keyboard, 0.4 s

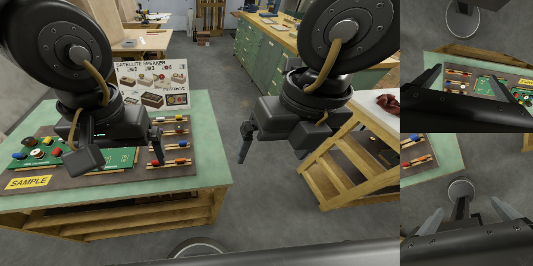R 137 240 159, 0 100 0, 100 0 8, 110. L -136 257 155, 0 100 0, -100 0 -8, 110. Base. Camera 585, 0 75 67, 100 0 0

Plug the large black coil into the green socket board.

B 10 -1 -10.2
